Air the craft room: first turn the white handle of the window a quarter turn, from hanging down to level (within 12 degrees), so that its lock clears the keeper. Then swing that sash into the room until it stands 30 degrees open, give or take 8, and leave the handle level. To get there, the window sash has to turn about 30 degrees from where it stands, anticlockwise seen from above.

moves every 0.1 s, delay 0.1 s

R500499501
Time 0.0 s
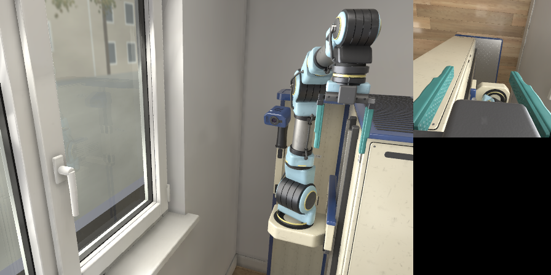C516 R571552408500600500408500540080e580526489

R495501500499501501500
R487503500499504503500
R474505500498507506500
R460509499496511509500
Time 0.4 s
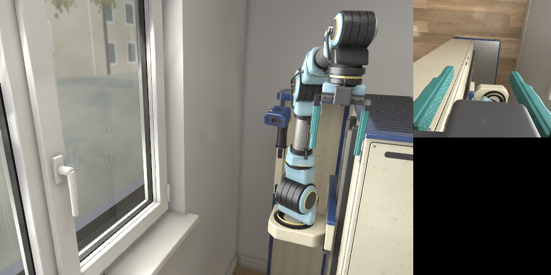C516 R565554408495600499411496545080e581526490

R451511499495513511500
R447512499495513511500
R446512499495513511500
R446512499495513512500
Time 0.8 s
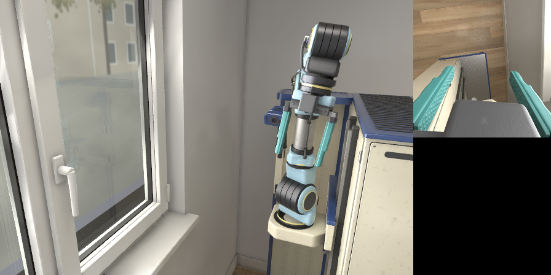C516 R542559408479598495423487563080e582526492

R446511500496513512500
R446511500496513511500
R446512500495513511500
R447512501495513512468
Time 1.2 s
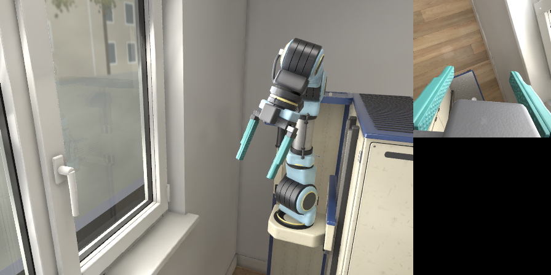C516 R518564408461592495440479577080e579526491

R447512501495513512500
R447512501495513511500
R446512502495513511500
R447512502495513512500
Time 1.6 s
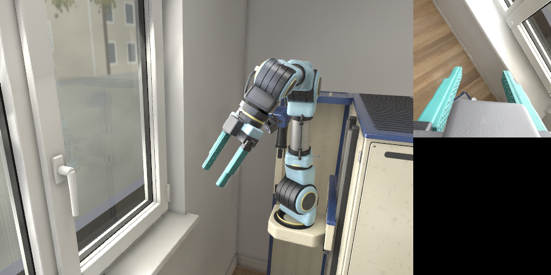C516 R495570409446584498461476589049e573527488

R448512502495513512500
R448512503495513511500
R447512504495513511500
R448512504495513512500
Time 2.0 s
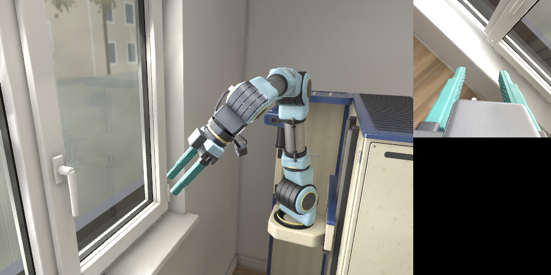C516 R471576411433574506484478596048e563529483

R449512505495513512500
R449513506496513512500
R449513507496513511500e469513484
R450514508495513511500
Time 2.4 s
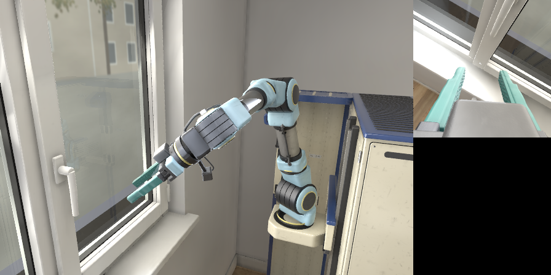C516 R448582414423562516507483598048e550534476

R452514510495513512500
R457513509495513512500
R464511510495513511500
R472509510496512511500
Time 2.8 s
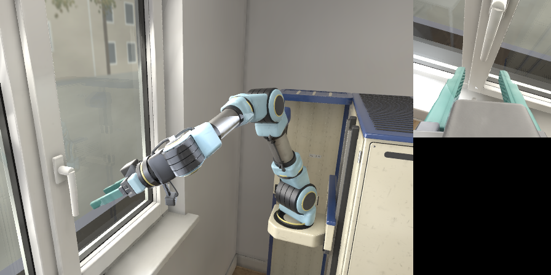C516 R429588418418549528529493595048e539541468

R481507508497510509500
R488504506498507506500
R495501504499504503500
R499500502499501501500
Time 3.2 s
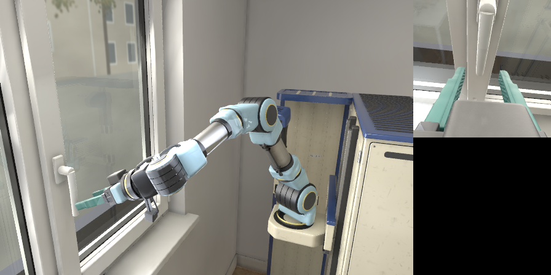C516 R423590421417542536540500592048e535545464

R500499501
hold
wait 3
R501498501
hold
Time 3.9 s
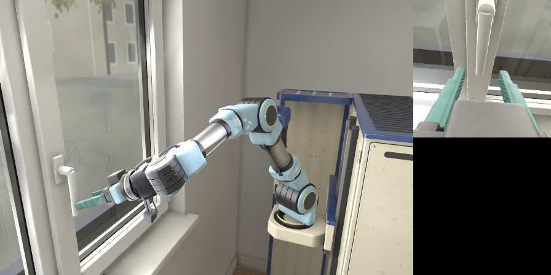C516 R423590421417543536540500592048e535545464

R501499501
hold
hold
R491504504
R481509507
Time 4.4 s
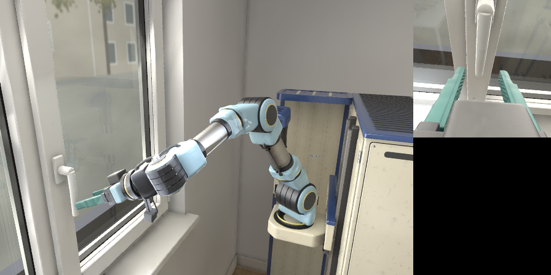C516 R422591422417543536540500592048e534545464

R473513510
R471514511500500500488e480513500
R477510510
R486506506
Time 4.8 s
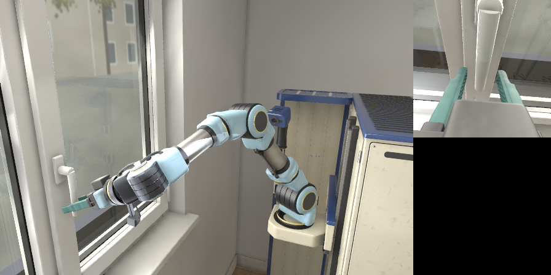C516 R410596426417543536540500592036e527550464

R495502503
hold
hold
R500499500500500500464
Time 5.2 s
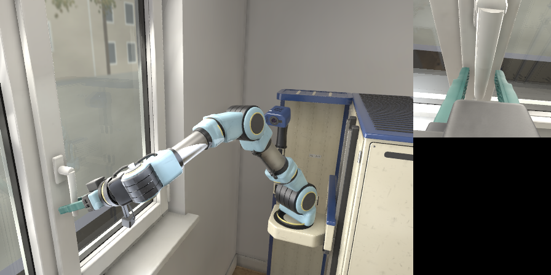C516 R409597427417543536540500592036e526551464

hold
hold
hold
hold
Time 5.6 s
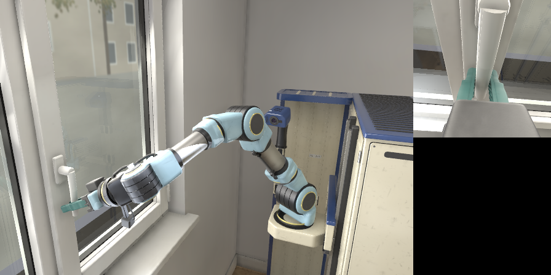C516 R409597426417543536540500592017e526551464

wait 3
R504498507504500499500
R506498514508500497500
R508496522514501495500
R511495529518501493500
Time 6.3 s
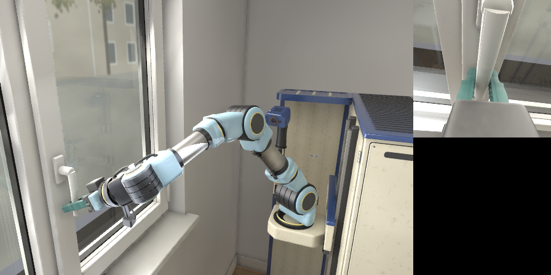C516 R410597428418542539538490592017e527550464

R511492529520501492500
R511490528520502492500
R510488527519502493500
R510486526519502493500
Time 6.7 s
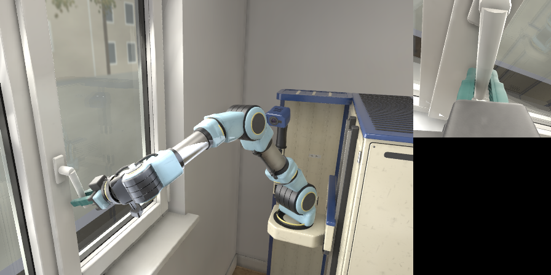C516 R413595435423540550535461585017e527550463

R510484525520502493500
R509482524520502493500
R508481523520502493500e500499502
R508479522520502493500
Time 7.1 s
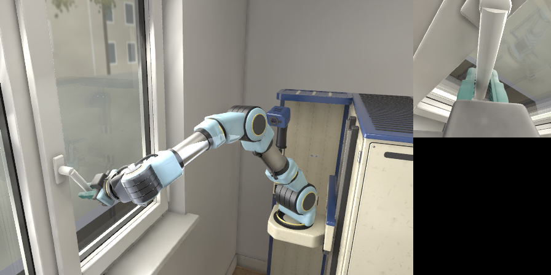C516 R415592441427534560529436571017e527551463

R507477521520502493500
R507476519520501494500
R506475518520501494500
R505473517520501494500
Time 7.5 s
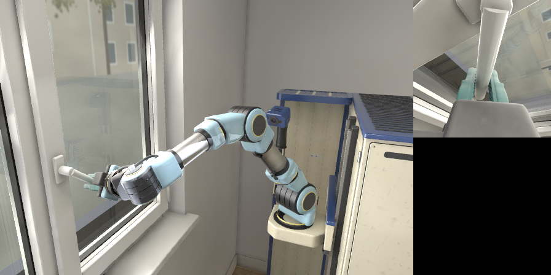C516 R417586445430525567520417552017e528551461

R505472515520501494500
R504471513520501494500
R503471511520501494500
R502471509520501494500
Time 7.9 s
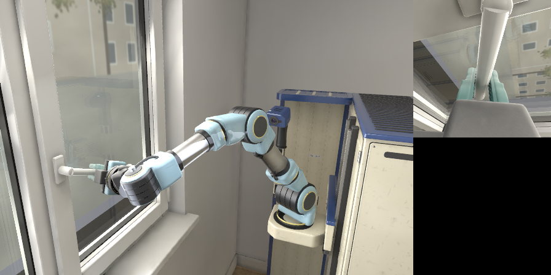C516 R419580448433514573510404528017e528551460

R502471507519500494500
R502467505518500495500
R501470504514500497500
R500477502510500499500
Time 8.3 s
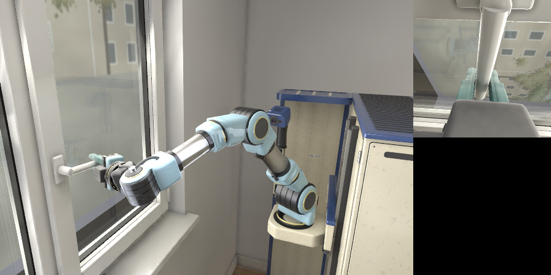C516 R419573450434504575499400504017e529551459

R500482502
hold
hold
R504490500501498502500e501496505
R510494498501497502500
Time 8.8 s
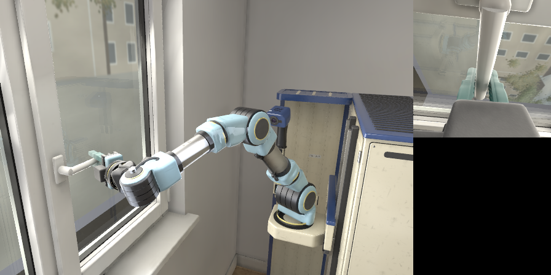C516 R419572450434501575499400501017e529551459

R520495495501495501500
R530495492501492500500
R539495491501490500500
R544495491500489500500
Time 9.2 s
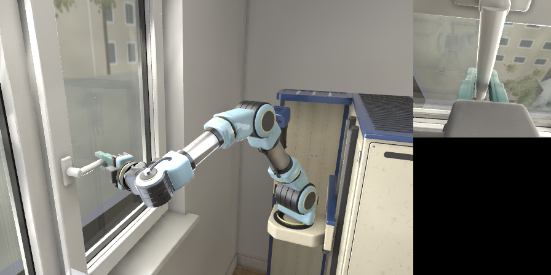C516 R428572447427500568500400500017e539543464

R546498493500489500500
R546498495501490500500
R546498497501490500500
R545498499501489499500
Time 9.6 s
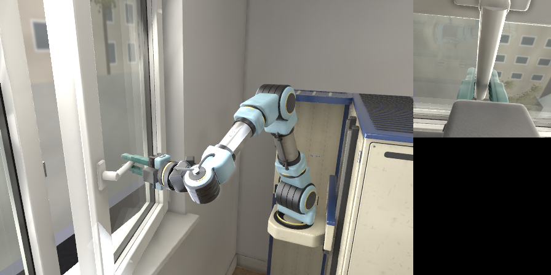C516 R448572443416500554501400500017e555533473

R545499501501489499500
R544499503500490500500
R539499504501491500500
R531499504501493499500
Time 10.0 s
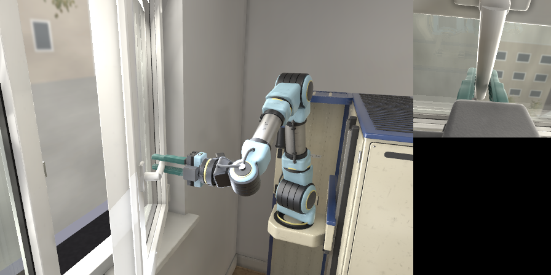C516 R467572442408500538501400501017e570528485

R521499503501495499500
R512499502
R505499501501499500500
hold
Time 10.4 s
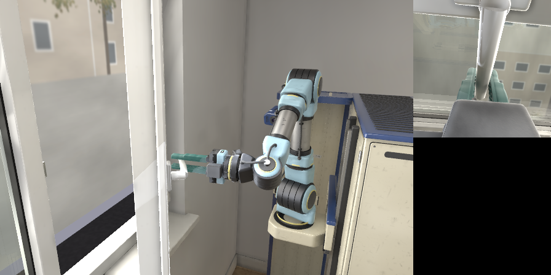C516 R476572443405500532500400501017e576527490

hold
R501500500501500500531
R502500499
R503500499
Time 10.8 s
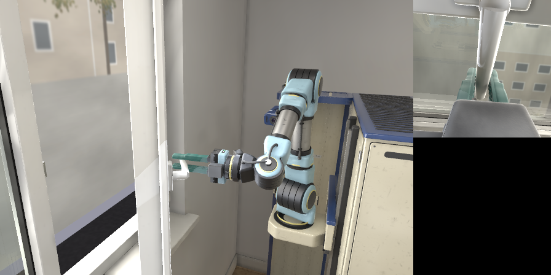C516 R476572443405500531500400500024e576526490

R505500499
R512500497
R521499494
R533499490
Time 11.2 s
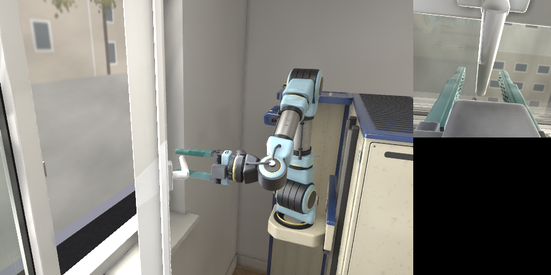C516 R480572442405500531500400500048e577526490

R541499488
R537499490
R527499493
R514499496
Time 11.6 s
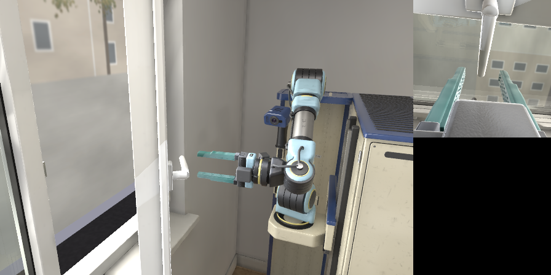C516 R496572437405500531500400500048e580526491

hold
hold
hold
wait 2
R499500500
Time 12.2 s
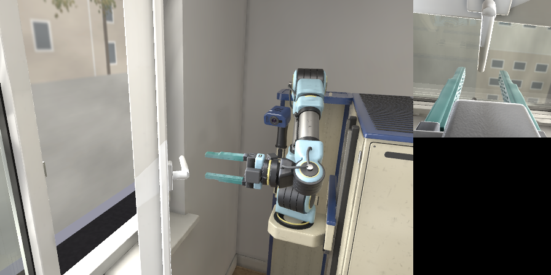C516 R498572436405500532500400500048e580526490

hold
hold
R500499501
hold
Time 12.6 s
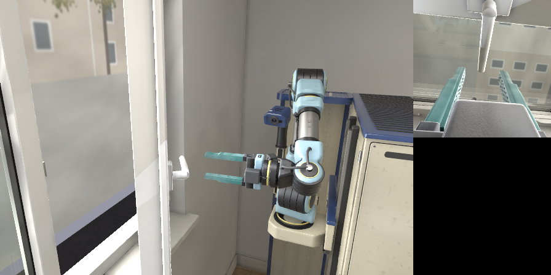C516 R497572436405500532500400500048e579526490

hold
hold
hold
hold
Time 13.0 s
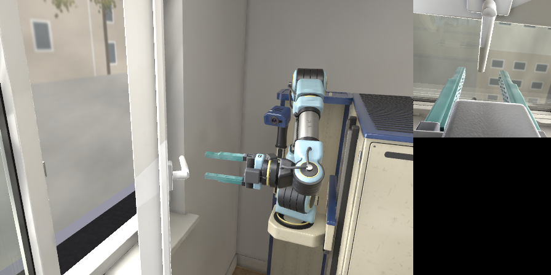C516 R497572436405500532500400500048e579526490

hold
hold
hold
hold
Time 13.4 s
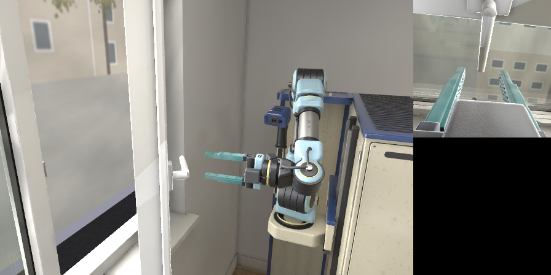C516 R497572436405500532500400500048e579526490

done
